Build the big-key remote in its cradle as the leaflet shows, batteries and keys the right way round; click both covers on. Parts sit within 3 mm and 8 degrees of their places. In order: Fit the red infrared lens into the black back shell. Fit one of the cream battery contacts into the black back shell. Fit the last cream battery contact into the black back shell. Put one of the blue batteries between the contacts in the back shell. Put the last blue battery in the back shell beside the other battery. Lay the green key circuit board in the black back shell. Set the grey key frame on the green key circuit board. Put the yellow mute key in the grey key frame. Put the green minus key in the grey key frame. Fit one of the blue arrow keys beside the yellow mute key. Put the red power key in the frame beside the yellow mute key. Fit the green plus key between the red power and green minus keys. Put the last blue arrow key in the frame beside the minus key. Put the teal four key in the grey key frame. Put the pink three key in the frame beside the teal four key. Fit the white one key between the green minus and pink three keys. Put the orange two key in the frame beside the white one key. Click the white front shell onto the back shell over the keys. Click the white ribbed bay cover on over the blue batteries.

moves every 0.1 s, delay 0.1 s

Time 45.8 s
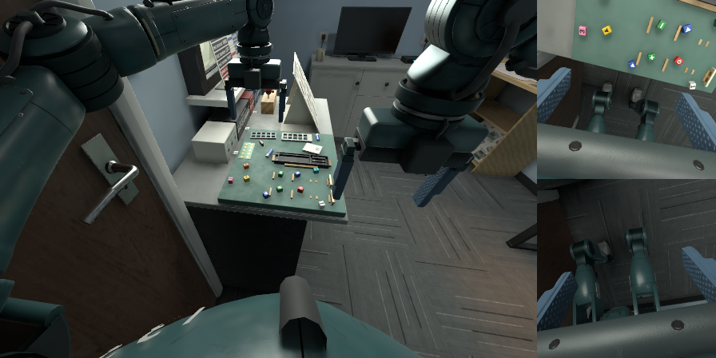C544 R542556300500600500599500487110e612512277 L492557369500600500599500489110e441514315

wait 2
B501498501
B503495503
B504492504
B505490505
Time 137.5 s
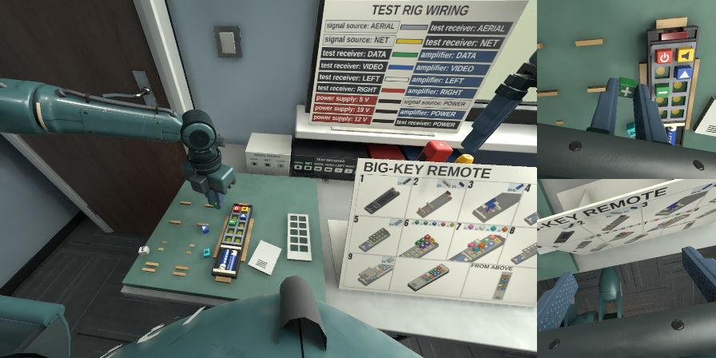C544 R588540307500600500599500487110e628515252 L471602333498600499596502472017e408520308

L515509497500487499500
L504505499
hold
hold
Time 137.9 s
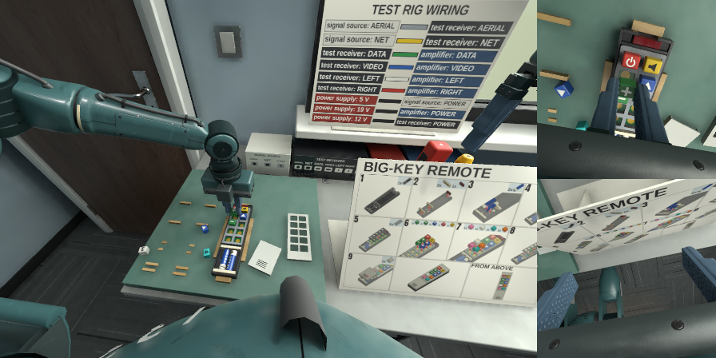C544 R588540307500600500599500487110e628515252 L477605331499600499599501488017e412521310

hold
hold
L500502501500500499500
L500504501
L500505501
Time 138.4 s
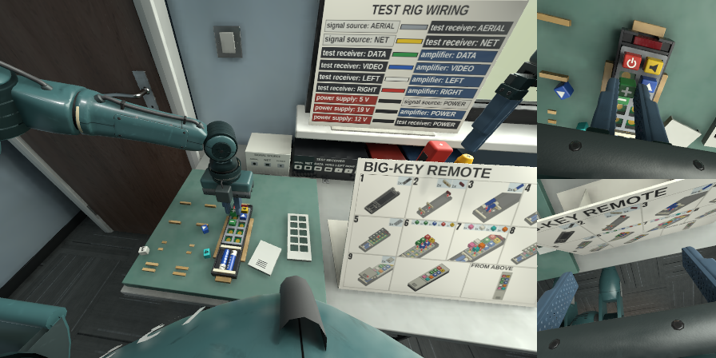C544 R588540308500600500599500487110e628515252 L476606331500600499599500488017e411521310

L500506500
L500506500
L500505500
hold
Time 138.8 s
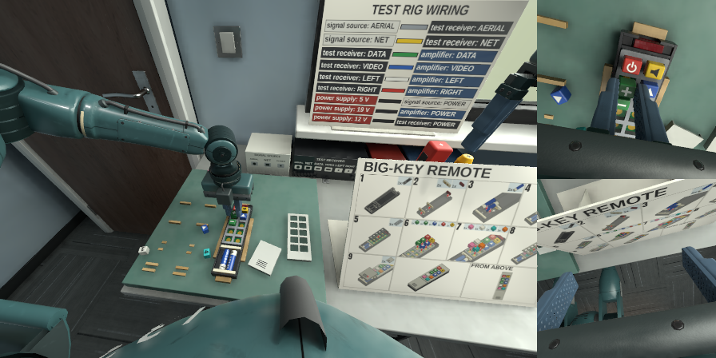C544 R588540307500600500599500487110e628515252 L476608332500600499599500488017e411523310

hold
L500500500
hold
L500500500501500500510
L500500500501500500507
hold
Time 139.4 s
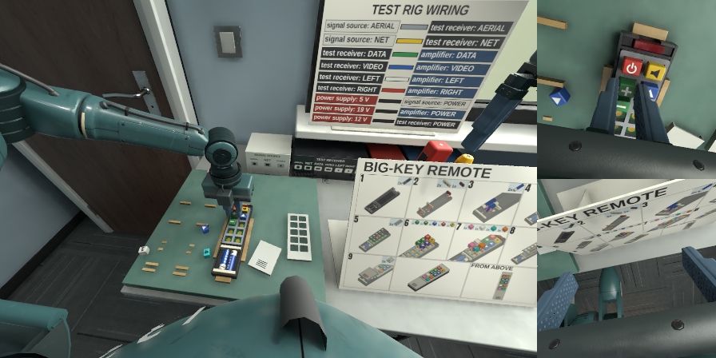C544 R588540307500600500599500487110e628515252 L476608332500600500599500488022e412523310

hold
L500499500
L500494500
L500488500
L500485500
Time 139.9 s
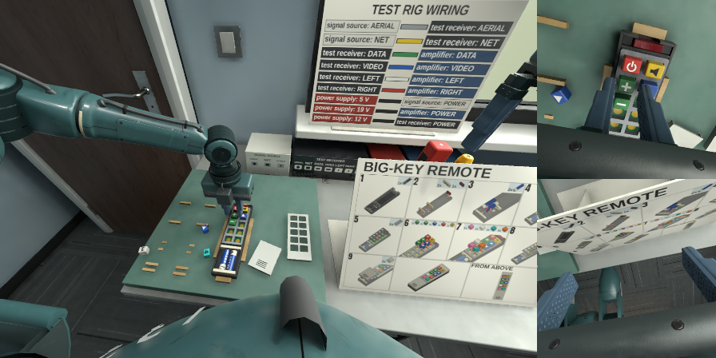C544 R588540307500600500599500487110e628515252 L476607332500600500599500488024e411522310

L500486500
L500492500
hold
L500500500
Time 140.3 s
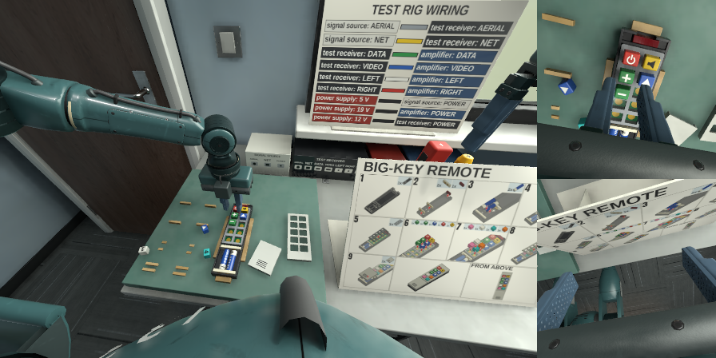C544 R588540307500600500599500487110e628515252 L476602332500600500599500488024e410520309

hold
L498499499500498500500
L489497496500490500500
L478497491500480500500e481495488
L467503487500470500500e472497482
L462509485500464501500
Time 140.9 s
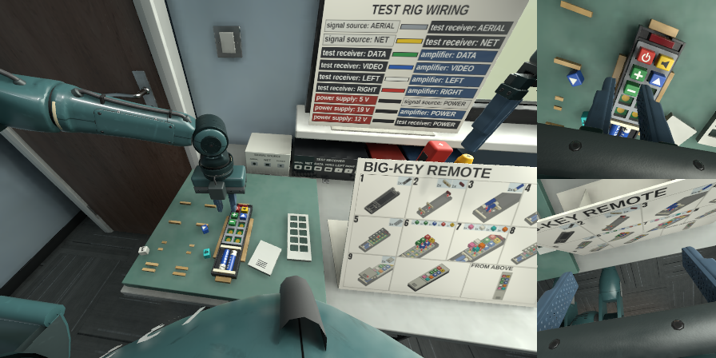C544 R588540308500600500599500487110e628515252 L471601329500600500600500504024e406519306

L467514487499469501500e471512482
L477515491500479500500e479516487
L488511495500489500500e488513493
hold
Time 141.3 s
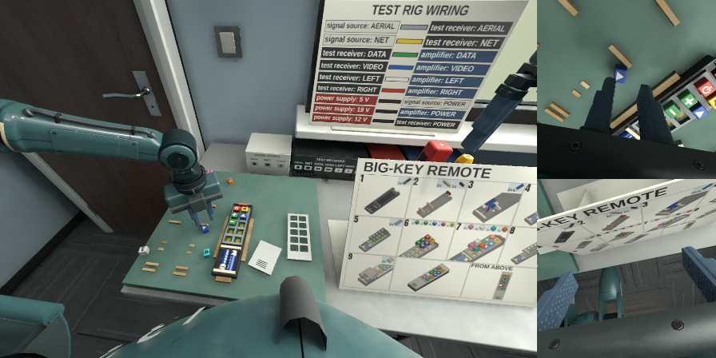C544 R588540307500600500599500487110e628515252 L458606324499600500589500546024e394523298

hold
L500500501
hold
hold
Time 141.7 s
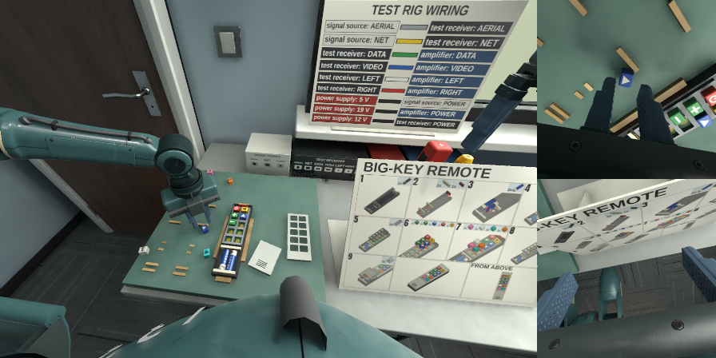C544 R588540308500600500599500487110e628515252 L457607324499600500587501549024e393525298

L500506499
L500512499
L500512500
L500510501
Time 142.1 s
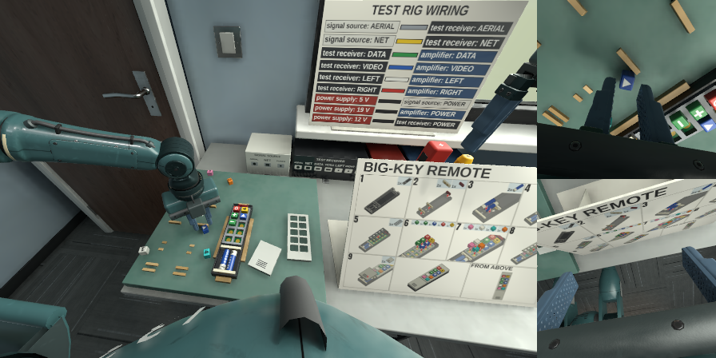C544 R588540307500600500599500487110e628515252 L457610324499600500587501549024e393526298

L500507500
L500504500
L500502500
L500501500500499500486
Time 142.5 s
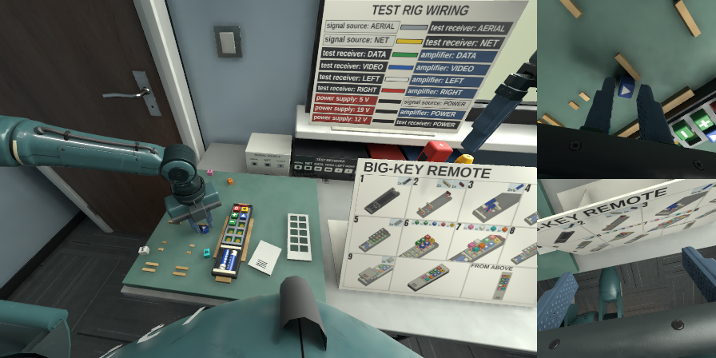C544 R588540307500600500599500487110e628515252 L457613324499600500587501549024e393527299

hold
hold
hold
L500499500
L500492500500501500495
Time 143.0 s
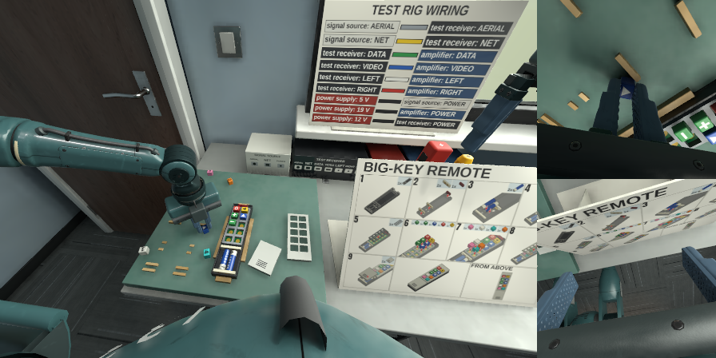C544 R588540307500600500599500487110e628515252 L457614324499600500587501550014e394527299

L500485500
L500480499
L501478500500501501500
L505483501500512501500e504490501
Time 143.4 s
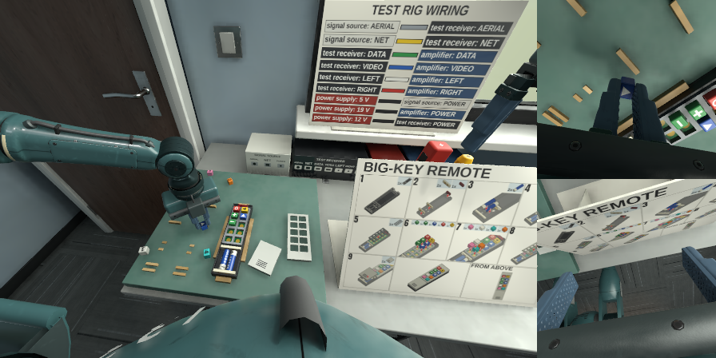C544 R588540308500600500599500487110e628515252 L457608324499600500587500549014e392525298

L510489500499525500500e508492505
L514493501499536500500e511495508
L517494501500543500500e513497510
L519496501500546500500e515498511
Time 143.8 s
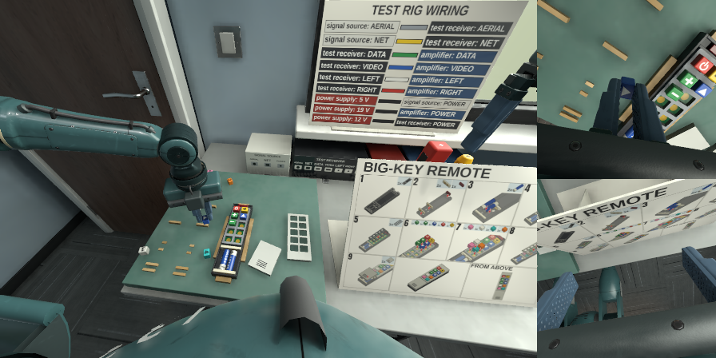C544 R588540308500600500599500487110e628515252 L461602324499600500599501517014e395522299

L519497501499547500500e515499511
L519499501499548500500e513499510
L519500501500548499500e515500510
L519501501500547499500e515502510
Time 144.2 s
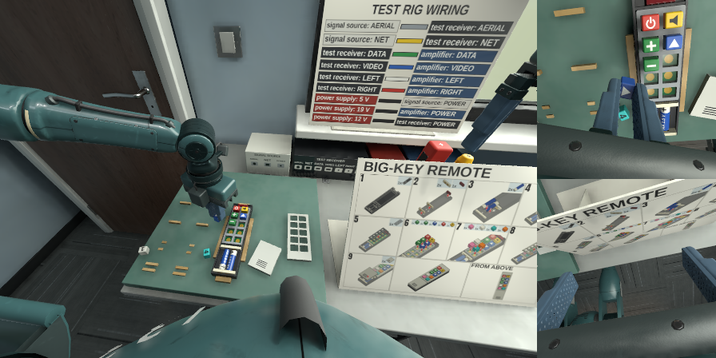C544 R588540307500600500599500487110e628515252 L469601324499600500585501448014e402521304

L518503501500548500500e516503510
L518505501500548500500e516504510
L518506500500546500500e515504509
L514507500500537500500
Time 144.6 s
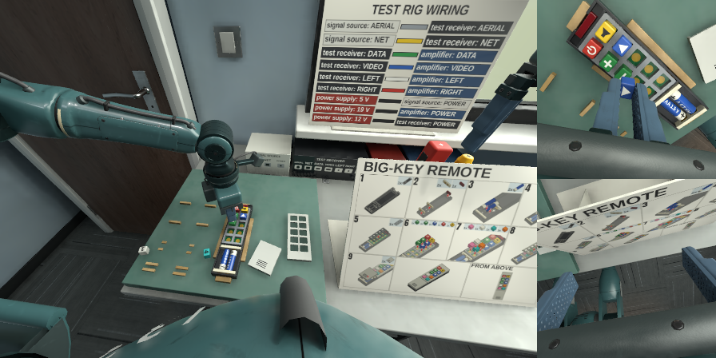C544 R588540307500600500599500487110e628515252 L477602325499600500529500404014e409522309

L510507501500526500500
L505504501500513499500
L502502500
L500501500500500500500
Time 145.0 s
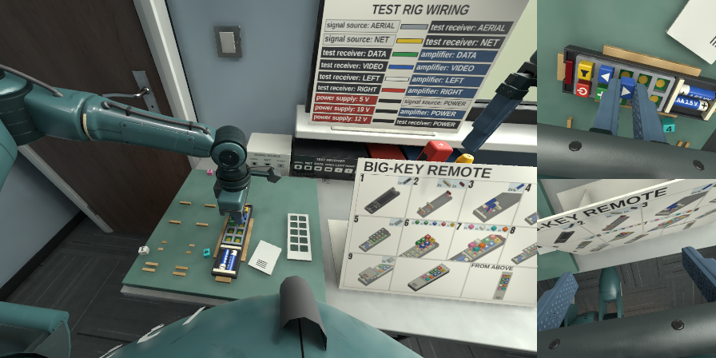C544 R588540307500600500599500487110e628515252 L482604325499600500488500401014e413524311

hold
hold
hold
L500501500
L500503501501500500500
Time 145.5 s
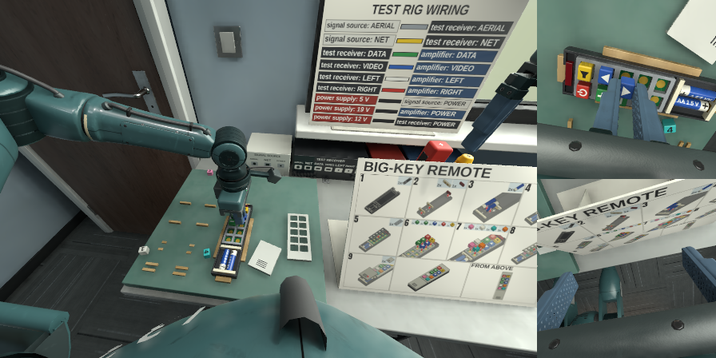C544 R588540308500600500599500487110e628515252 L482605325499600500489500401014e413525311

L500505501
L500505500
L500504500
L500504500
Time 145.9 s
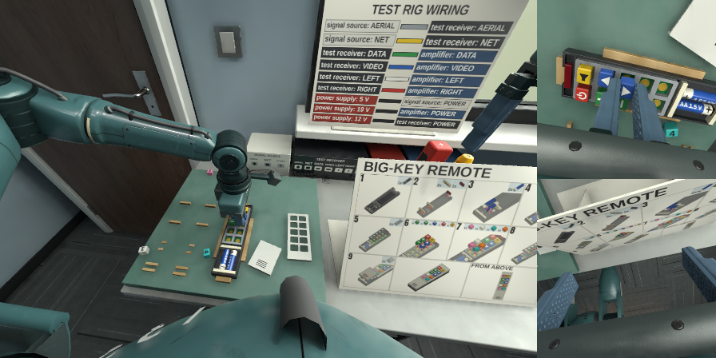C544 R588540307500600500599500487110e628515252 L482607325499600501488501401014e413525311

L500504500
L500504500
L500503500
hold
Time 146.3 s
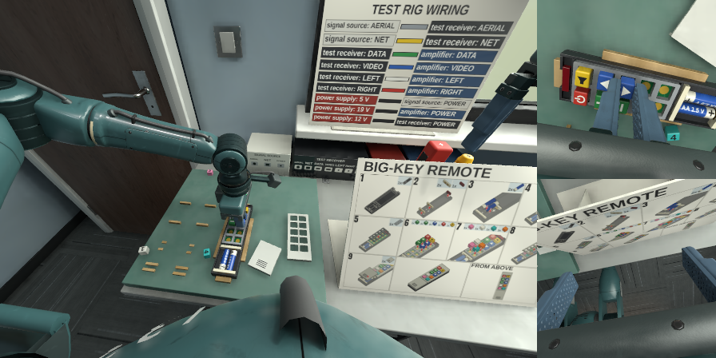C544 R588540307500600500599500487110e628515252 L482608325499600501488501401014e414526312

hold
hold
L499500500500501500510
L499500500500501500507
L500500500
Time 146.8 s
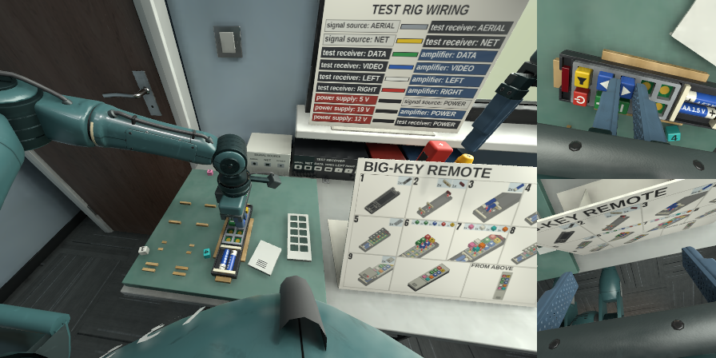C544 R588540308500600500599500487110e628515252 L482608325499600501488501401019e413527312

hold
L500496500
L500490500
L500486500
L500485500
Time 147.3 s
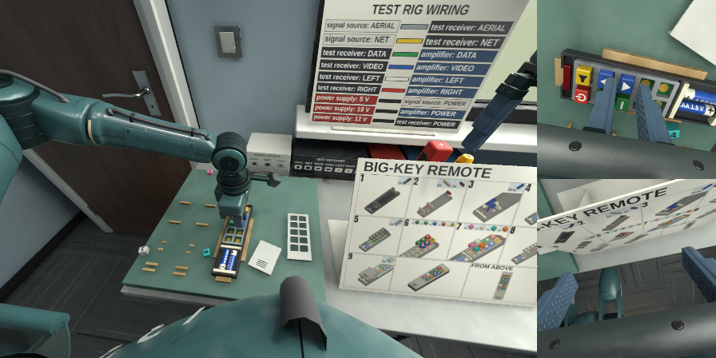C544 R588540307500600500599500487110e628515252 L482606325499600501488501401021e413526311

L500489500
hold
hold
hold
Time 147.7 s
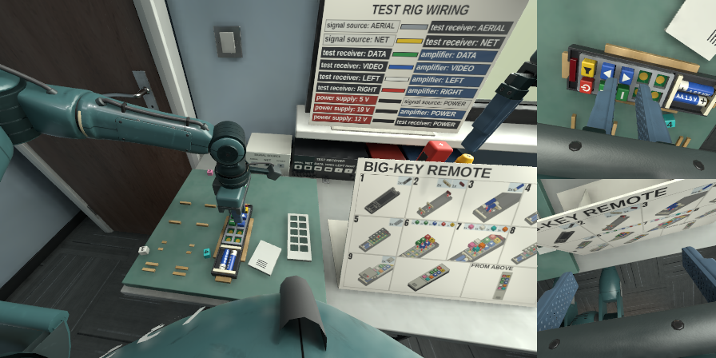C544 R588540308500600500599500487110e628515252 L482602325499600501488501401021e412524311

L489496490500494500506e488493493
L477494478500488500500
L466500468500483500500
L461510463499480500500
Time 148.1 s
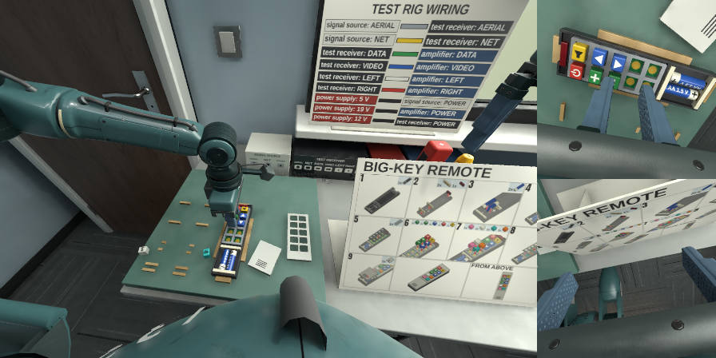C544 R588540308500600500599500487110e628515252 L477600321499600501497501400027e407522308

L467516469499483500500
L477517478499488501500
L489511489499494501500
L496505496
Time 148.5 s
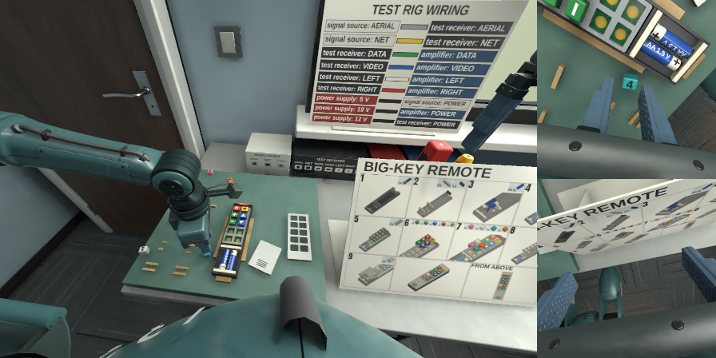C544 R588540308500600500599500487110e628515252 L463606308499600500521500402027e394526299

L499501500500500500500
hold
hold
L501506500
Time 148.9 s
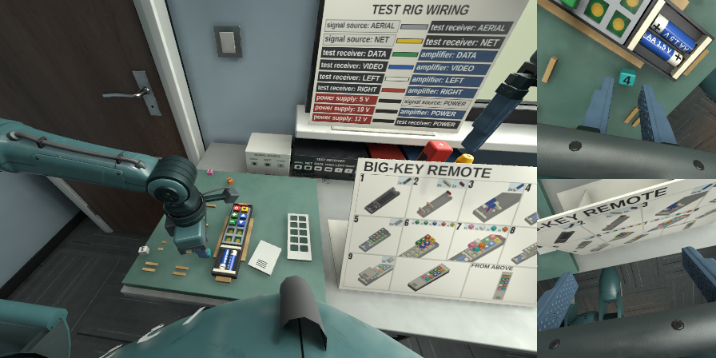C544 R588540307500600500599500487110e628515252 L462607307499600500523500403027e393526298

L501512500
L500513500e504503504
L500512500
L500508500
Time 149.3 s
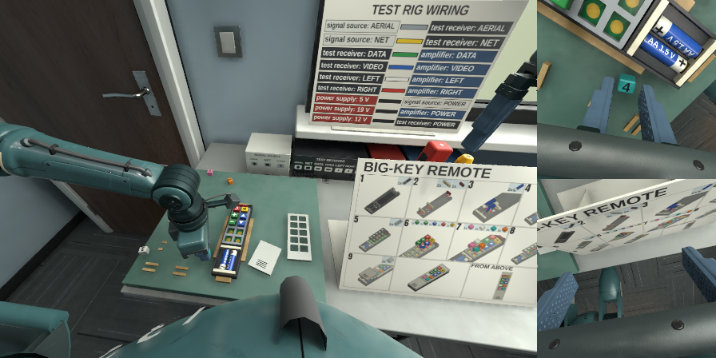C544 R588540307500600500599500487110e628516252 L462612307499600500523500403027e394528300

L500505500
L500502500
L500500500500499500486
hold
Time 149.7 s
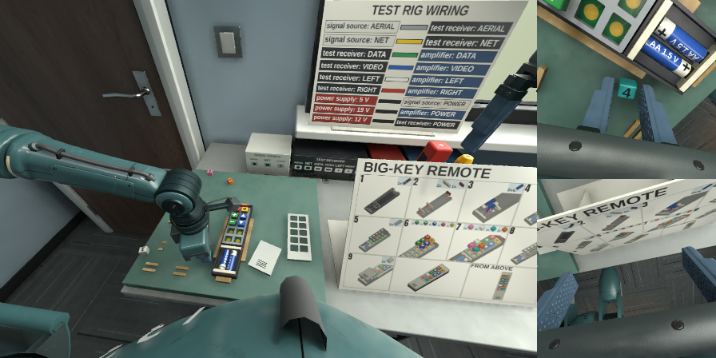C544 R588540307500600500599500487110e628515252 L462614307499600500523500403027e394529300

L500500500500500500500
hold
L500499500
L500492500500500500494
L500485500
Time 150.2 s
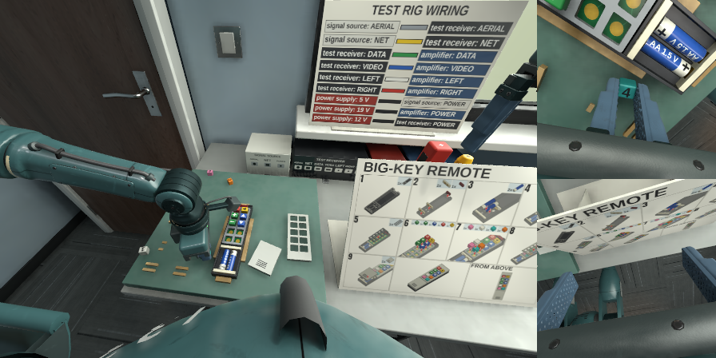C544 R588540307500600500599500487110e628515252 L462613307499600500523500403017e394529300

L500480500
L501478500500499500500
L505483502500490500500
L510489504500480500500
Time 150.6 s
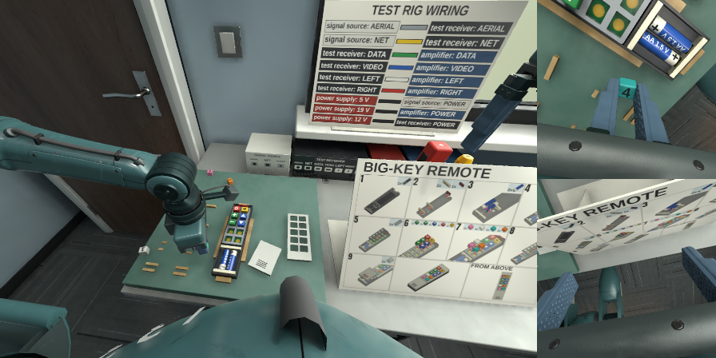C544 R588540308500600500599500487110e628516252 L463605307499600500526500403017e393526298

L516493507500470500500e516492511
L519495508500464500500e519492513
L520497508500462500500e521497514
L521500508500461500500e521498514
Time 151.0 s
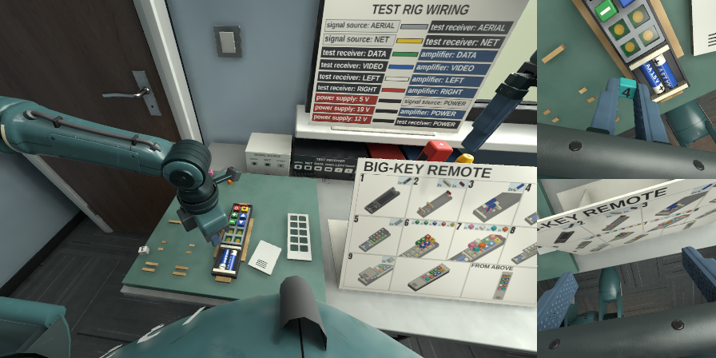C544 R588540308500600500599500487110e628515252 L470602310499600500567501426017e399522302

L521503508501461500500
L520505508501462500500
L515507506500470499500
L510507504500479499500
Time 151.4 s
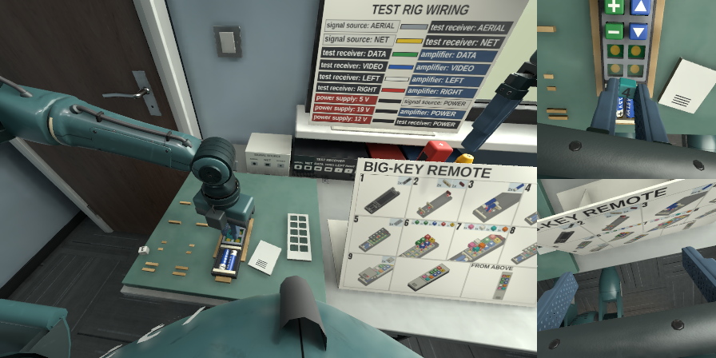C544 R588540307500600500599500487110e628515252 L479604313499600500598501478017e409523309

L505505503500489500500
L502503501500497500500
hold
hold
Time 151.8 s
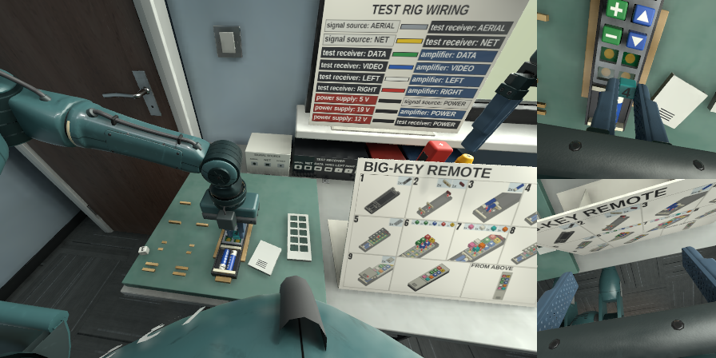C544 R588540308500600500599500487110e628515252 L481605314499600500599501488017e411524310

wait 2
L500502500
L499504500
L499505500
L500505500
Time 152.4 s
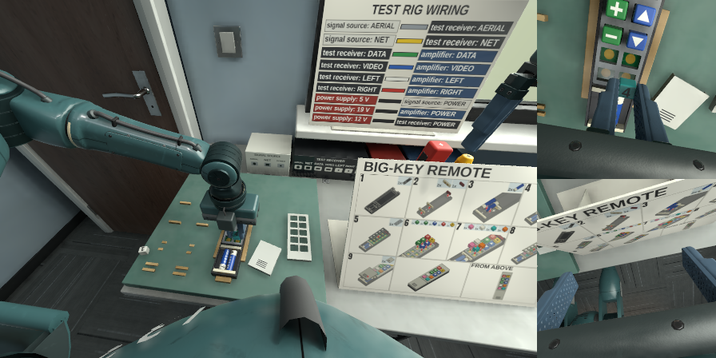C544 R588540308500600500599500487110e628515252 L480606314499600500599501488017e411525310

L500505500
L500505500
L500504500
L500504500
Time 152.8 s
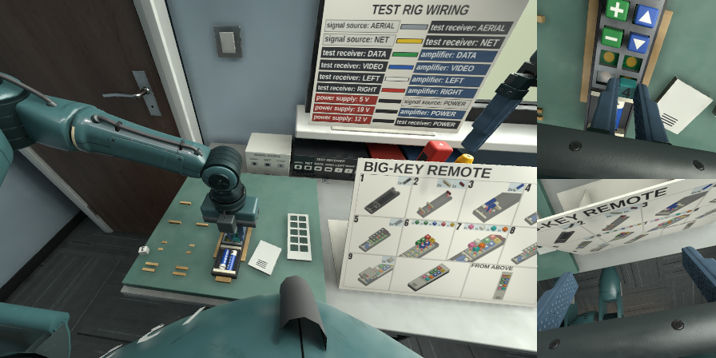C544 R588540308500600500599500487110e628515252 L480608314499600500599501488017e411526311

L500505500
L500504500e503499501
L500502500
hold
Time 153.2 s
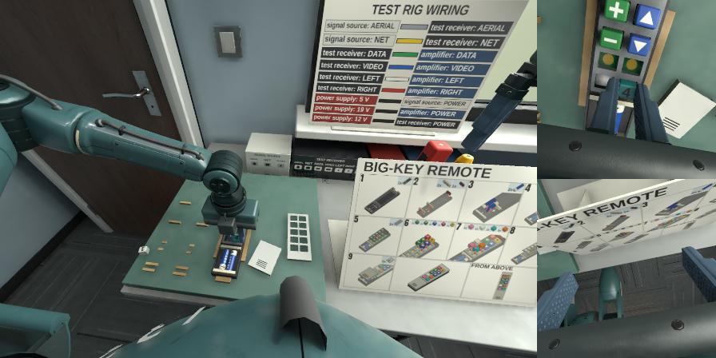C544 R588540307500600500599500487110e628515252 L480610314499600500599501488017e412526311

hold
L500500500500500500510
L500500500500500500507
hold
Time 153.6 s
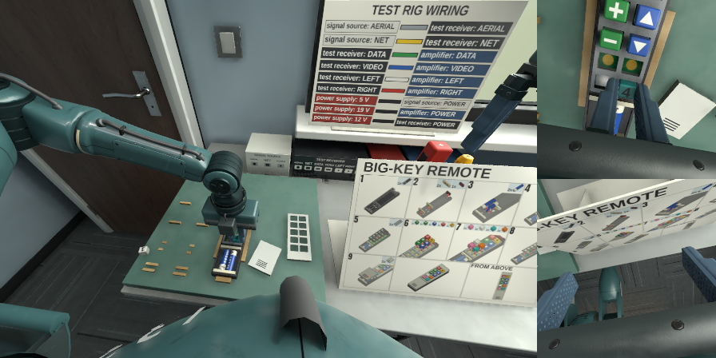C544 R588540307500600500599500487110e628515252 L480610314499600500599501488022e412526311

hold
L500499500
L500494500
L499488502500501500500
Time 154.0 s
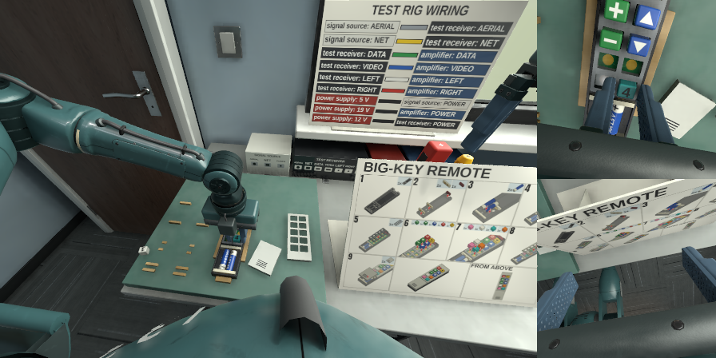C544 R588540307500600500599500487110e628515252 L480610314499600500599501488024e412526311

L494486513500507500500
L488487527500515500500
L482488540500523500500
L477489547500529500500
